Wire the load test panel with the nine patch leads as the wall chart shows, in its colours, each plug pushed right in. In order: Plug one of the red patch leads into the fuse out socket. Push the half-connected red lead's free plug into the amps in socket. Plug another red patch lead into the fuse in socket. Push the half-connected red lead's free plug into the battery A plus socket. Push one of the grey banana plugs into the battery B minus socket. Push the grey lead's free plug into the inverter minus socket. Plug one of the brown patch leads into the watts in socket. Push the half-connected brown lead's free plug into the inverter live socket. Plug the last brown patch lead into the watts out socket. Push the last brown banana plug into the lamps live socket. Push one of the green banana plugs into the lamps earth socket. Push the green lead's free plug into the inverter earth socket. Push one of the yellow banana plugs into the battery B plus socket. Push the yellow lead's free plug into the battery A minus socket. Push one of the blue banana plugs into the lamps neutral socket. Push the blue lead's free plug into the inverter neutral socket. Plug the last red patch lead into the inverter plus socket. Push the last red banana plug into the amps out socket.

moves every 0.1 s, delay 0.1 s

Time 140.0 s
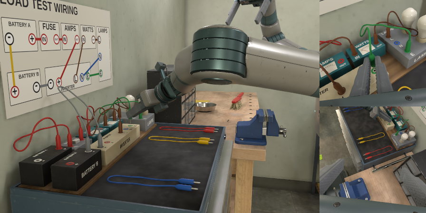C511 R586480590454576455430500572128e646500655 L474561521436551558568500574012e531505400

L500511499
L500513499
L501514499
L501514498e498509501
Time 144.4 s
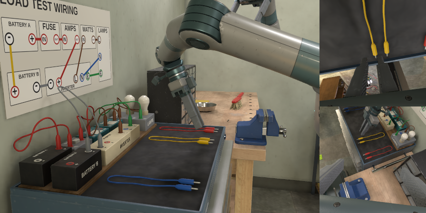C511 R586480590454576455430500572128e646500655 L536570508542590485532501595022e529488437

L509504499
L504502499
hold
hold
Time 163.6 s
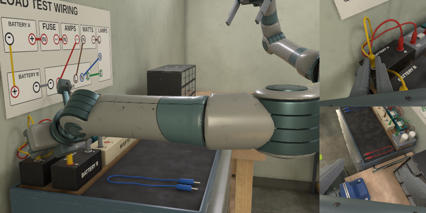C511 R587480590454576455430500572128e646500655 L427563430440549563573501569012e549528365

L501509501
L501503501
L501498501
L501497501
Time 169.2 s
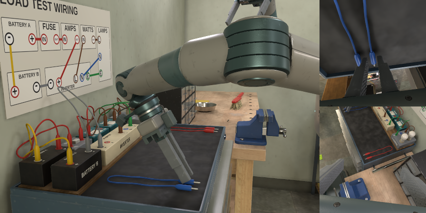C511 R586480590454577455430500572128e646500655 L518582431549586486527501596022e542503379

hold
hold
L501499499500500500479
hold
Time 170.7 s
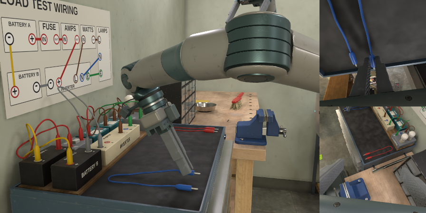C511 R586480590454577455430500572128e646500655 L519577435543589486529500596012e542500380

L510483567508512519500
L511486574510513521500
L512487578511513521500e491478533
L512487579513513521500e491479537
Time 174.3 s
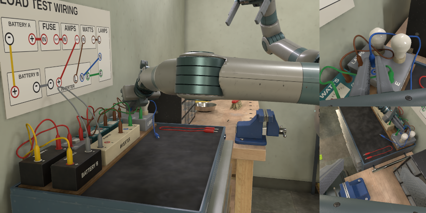C511 R586480590454576455430500572128e646500655 L471561551466550580592500539012e524517418

L501506499
L501508499
L501512499
L501513499
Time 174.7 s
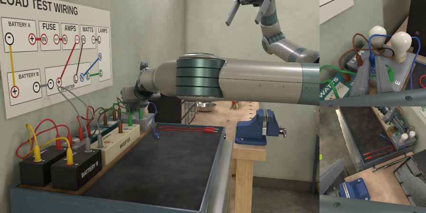C511 R586480590454576455430500572128e646500655 L471562551466550580592500539012e524518418

L502515499
L502517499
L502516500
L502514500
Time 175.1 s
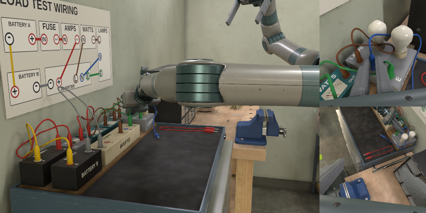C511 R587480590454576455430500572128e646500655 L471566551466549580592501539012e523521418

Le499503505
hold
L502504500498500499500
L502499500
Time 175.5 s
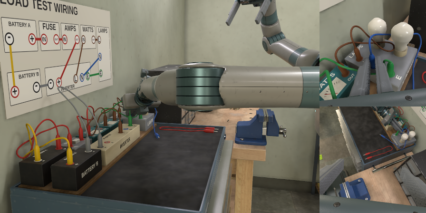C511 R587480590454576455430500572128e646500655 L471567551465549580592501539012e523522418

L502498500
hold
hold
hold
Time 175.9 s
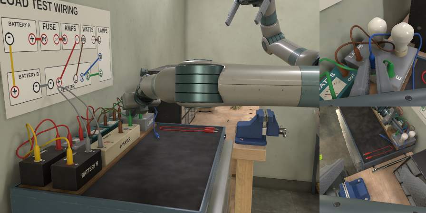C511 R586480590454576455430500572128e646500655 L471567551466550579592500540012e523521418

hold
L502498500500500500515
L502498500500500500510
hold
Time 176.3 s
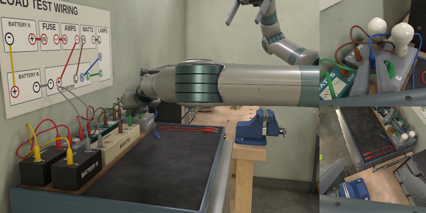C511 R586480590454576455430500572128e646500655 L471567551466550579592500540025e523520418

hold
L502499498
L502496496
L504493493
L506487488499501500500
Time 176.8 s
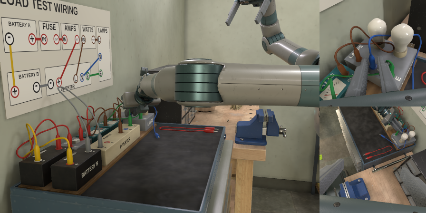C511 R586480590454576455430500572128e646500655 L471567551466551579592500540021e523520418

L509482484498501499500
L513476481494501498500
L517473480489502496500
L519472482482502493500
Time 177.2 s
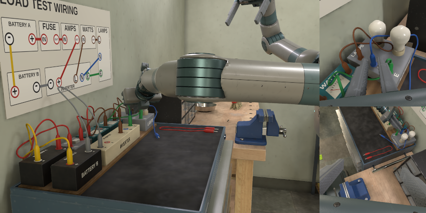C511 R586480590454576455430500572128e646500655 L473563547467553578592500539021e524516414

L520476484477503491500e505454520
L522481487473504489500
L522486487471504489500
L521495487469504488500
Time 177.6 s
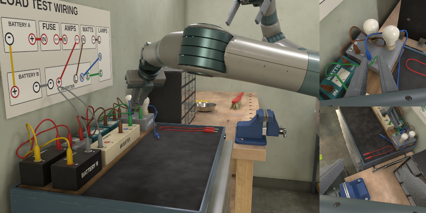C511 R586480590454576455430500572128e646500655 L479554542474573564593501536022e526501419

L520503487468504489500
L519514487468504489500
L518521486468504490500
L517527486468504490500
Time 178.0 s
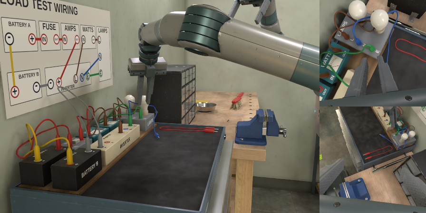C511 R586480590454576455430500572128e646500655 L486554538488593534595501531022e528491436

L517528485468503491500
L518528485468503492500
L518526486470503493500
L517523488474503494500
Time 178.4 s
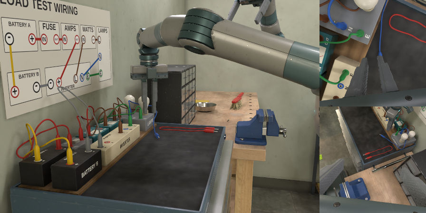C511 R586480590454577455430500572128e645500655 L492564533500600498596500527022e529492458

L515519489479502495500
L512514491485502497500
L508510493490501499500
L505505496495501500500
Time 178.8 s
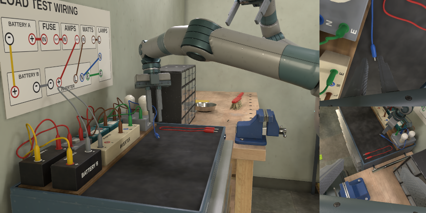C511 R586480590454576455430500572128e645500655 L497571530507596472597500524022e532498473

hold
hold
hold
hold
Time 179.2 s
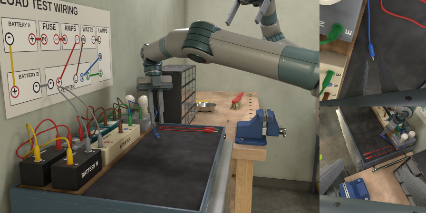C511 R586480590454576455430500572128e645500655 L498572530507594468597501523022e533499476

hold
L501499498
L501499497
hold
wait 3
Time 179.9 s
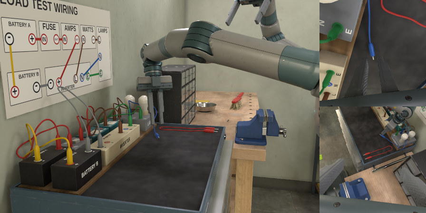C511 R586480590454576455430500572128e645500655 L498572529507594468597501523022e533499475

L500504499
L500509499499499500500
L500517499
L500521499499498500500
L500522499
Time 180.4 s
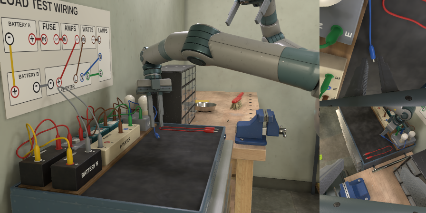C511 R586480590454576455430500572128e645500655 L498576529507594467597501524022e533501476

L501518499
L502514499
L502508499500500500500
L501504499
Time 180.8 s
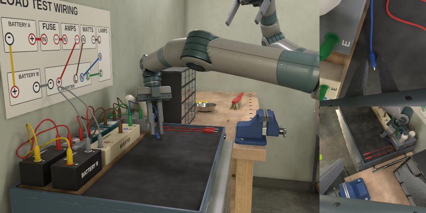C511 R586480590454576455430500572128e645500655 L498583529508594467597501525022e532505477

hold
hold
hold
L501499498500500500479
hold
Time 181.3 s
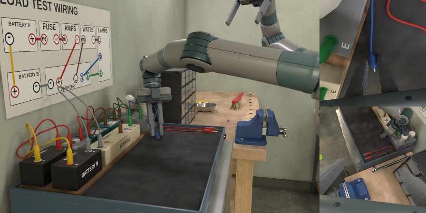C511 R586480590454576455430500572128e645500655 L497583530508594466597501525022e532506477

hold
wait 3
L501495499
L501490499
L501480500501500500500
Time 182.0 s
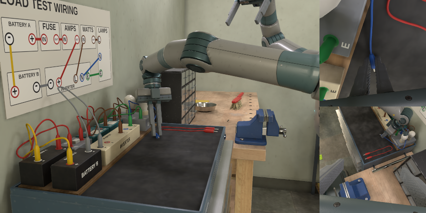C511 R586480590454576455430500572128e645500655 L497583529508594466597501525012e532505477

L500472501502500500500
L497460506505499501500e506479504
L493452513508498502500
L488446524513496504500
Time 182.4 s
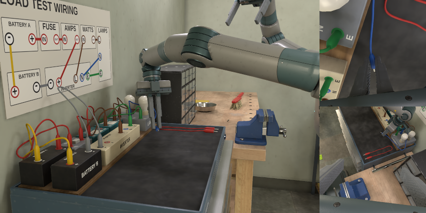C511 R586480590454576455430500572128e645500655 L497575530508595468597500525012e533501477

L483443533518495505500
L478441541522494507500
L475440545525493509500
L474441545527492510500
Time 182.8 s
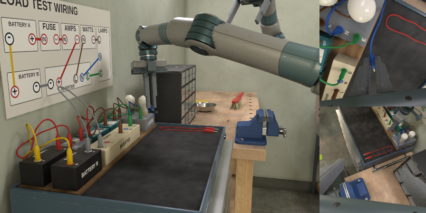C511 R586480590454576455430500572128e646500655 L491556541504599486595500530012e536493478

L474442539528492511500
L475447524528492511500
L477453505527492512500
L483464483526493512500
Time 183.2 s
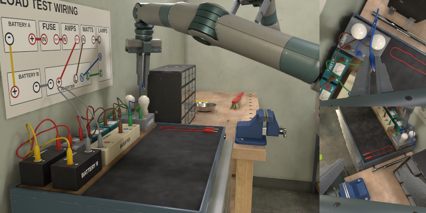C511 R586480591454576455430500572128e645500655 L482537555492598517592501539012e537485475

L488473467524493511500
L491481452523494511500
L492487442523494511500e497501390
L493493434524494512500e504508386
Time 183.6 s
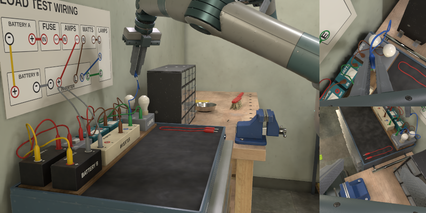C511 R586480590454576455430500572128e645500655 L476527547476587542588502548012e533479444

L494500432525493513500
L495507437524493514500
L496516449522494513500
L497523460519495512500e512532439
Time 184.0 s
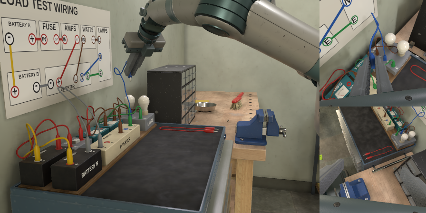C511 R586480590454576455430500572128e646500656 L473526525458567561583501555012e536483406

L498534471517496511500e504547454
L498542478515496510500e499562462
L499548483513496509500e495576470
L499548487511497508500e496576478
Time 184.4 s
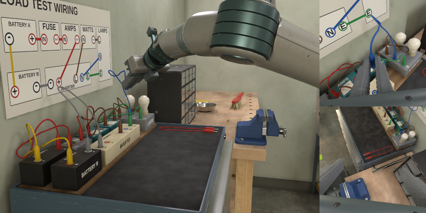C511 R586480590454576455430500572128e646500655 L472536514447547570580500560012e539497387

L499546490508498506500e498567485
L499540494504499504500e498549495
Re498501500 L499532497502499502500e498535499
L500524500e498525501
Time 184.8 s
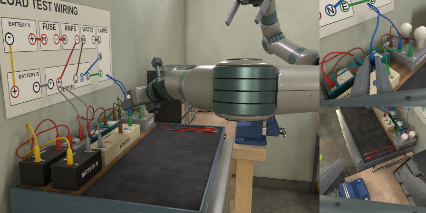C511 R586480590454577455430500572128e646500656 L471552510441536573578500563012e538520380

L500516500e499520502
L500511500e499518502
L500506500
hold
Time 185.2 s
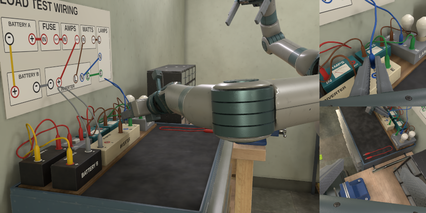C511 R586480590454576455430500572128e646500655 L471560510441535573577500563012e538528380

hold
L501499499
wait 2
L501500499
L501503499
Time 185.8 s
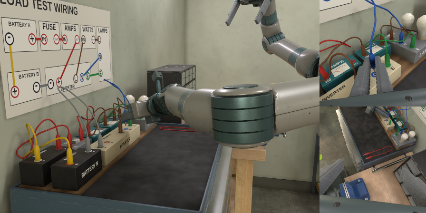C511 R586480590454576455430500572128e646500656 L471560510441535573577500563012e538529381

L501506499
L501509499
L501511499
L501513499
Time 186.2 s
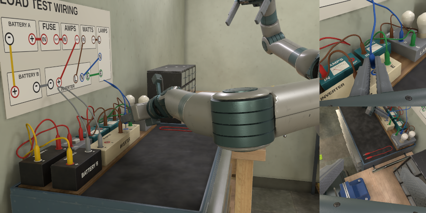C511 R586480590454576455430500572128e646500656 L471563510441535573578500563012e538531381

L501513499e501518500
L501514499e501520501
L501514499e501520502
L501513499e501515501
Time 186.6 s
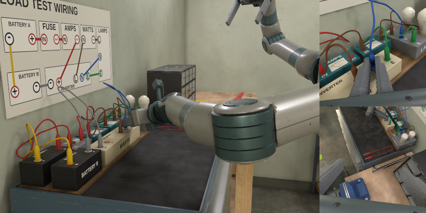C511 R587480590454576455430500572128e645500655 L471566510440534573577500563012e538536381

hold
hold
L501503499
L501498499e499498501
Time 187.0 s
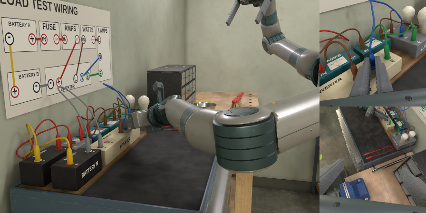C511 R587480590454576455430500572128e645500655 L471567510440533573577500563012e539540380

L501497499
hold
hold
hold
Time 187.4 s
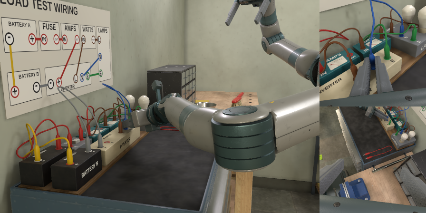C511 R586480590454577455430500572128e645500655 L471567510441535573578500563012e538539381

L501497499500500501515
L501497499500500501510
hold
hold
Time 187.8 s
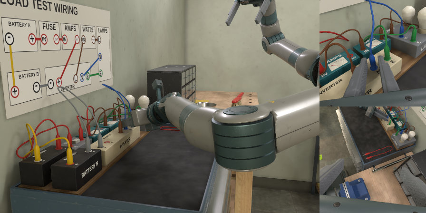C511 R586480590454576455430500572128e645500655 L471566510441535573578501563022e538539381

L502498498
L504496496
L508492492500500499500
L513489490498499498500
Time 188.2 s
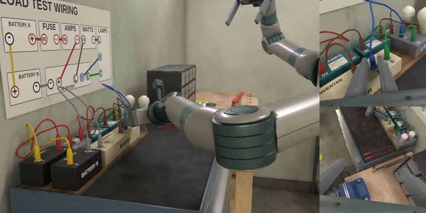C511 R586480590454576455430500572128e645500655 L471566510441535573577501563022e539539380

L519487490496498496500
L525487493492496493500
L531491500488494489500e489465514
L537496508483493485500
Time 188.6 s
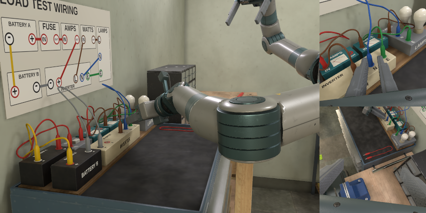C511 R586480590454576455430500572128e645500655 L478562507440542569575500566022e540534378

L541501515480491481500
L543505519478490479500
L544506521477489477500
L545506522477489475500
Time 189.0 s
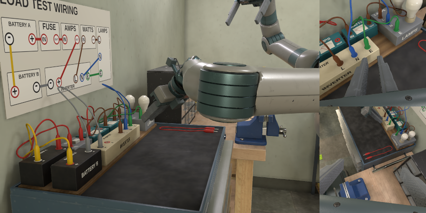C511 R586480590454577455430500572128e645500655 L491563512446567551568500573022e533520390

L547504522478488474500e482458579
L548503522479488474500
L549502522480489474500
L549502522481489473500
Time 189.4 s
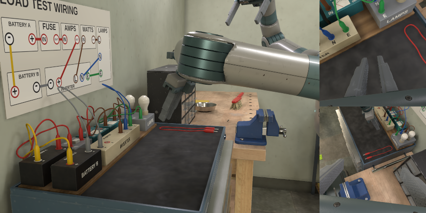C511 R586480590454576455430500572128e645500655 L506565520465590524557500582022e526506415

L549501522483489472500
L549501522484488471500
L549501523485488471500
L550501523486489471500
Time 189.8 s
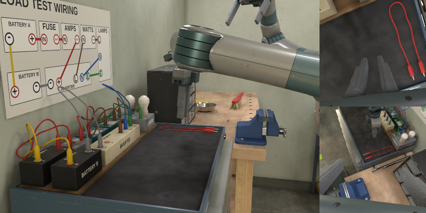C511 R586480590454576455430500572128e645500655 L522565528495600502546500589022e524502439

L549504524487490471500
L547507523489490472500
L542511522491491475500
L535512518493492479500
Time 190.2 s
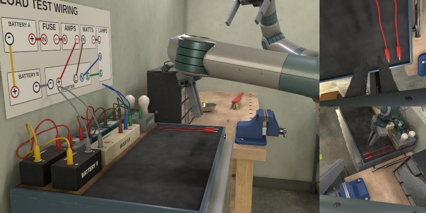C511 R586480590454576455430500572128e645500655 L539567536530595489534501594022e525507457

L528512514495494485500
L520510510497496491500
L512507506499498495500
hold
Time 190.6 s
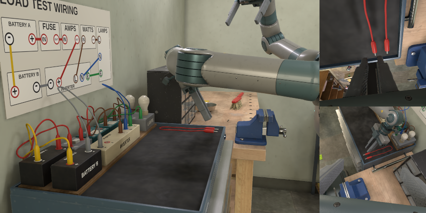C511 R586480590454576455430500572128e645500655 L548571542547587486528501596022e526515466

L502501500
hold
hold
L501503499
L501509499
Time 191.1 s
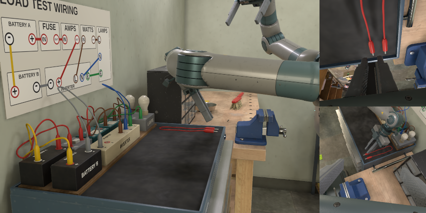C511 R586480590454576455430500572128e645500655 L548572542548587486528500596022e526517467

L501516499500499500500
L501521499
L501522499
L501519499
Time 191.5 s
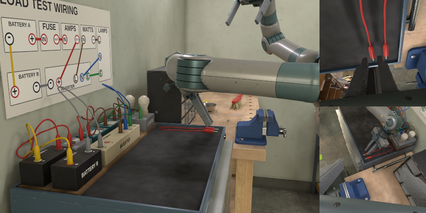C511 R586480590454576455430500572128e645500655 L548578543548587486527500596022e526519467

L501514499500500500500
L501509499
hold
hold
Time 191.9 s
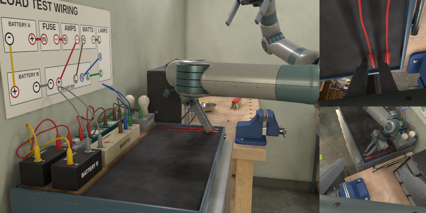C511 R586480590454576455430500572128e645500655 L549583543548586486527501596022e526523467

hold
L500499499500500500479
hold
hold
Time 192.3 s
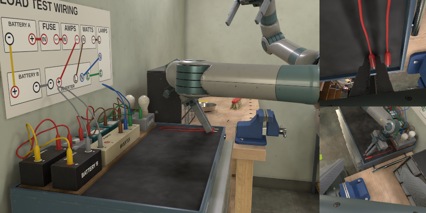C511 R586480590454576455430500572128e645500655 L548583543548586486527501596012e526523467

hold
hold
L501499498
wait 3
L501495499
L500491498
L498485493501500503500
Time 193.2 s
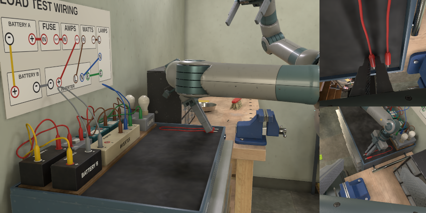C511 R586480590454576455430500572128e645500655 L548583542548586486527501596012e526523467

L494480485502501505500
L488475474503502510500
L483472463504503513500
L476473451506504518500
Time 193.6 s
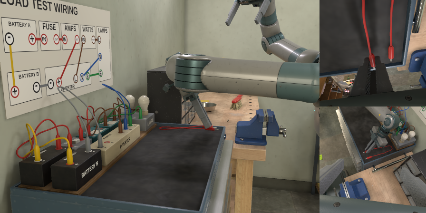C511 R586480590454576455430500572128e645500655 L546577539543589487528500596012e525518462

L471475443507505522500
L468477437508506524500
L467477435508506525500
L467477434509506525500
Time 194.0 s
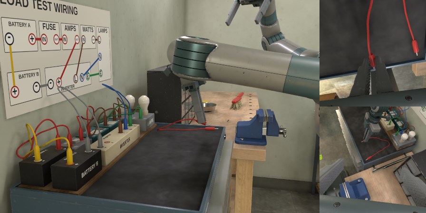C511 R586480590454576455430500572128e645500655 L537569521520598493533500595012e523507441

L467476435510506525500e515482416
L467476435510506525500e520489414
L466475435510506524500e526495413
L465475437511506524500e531504413
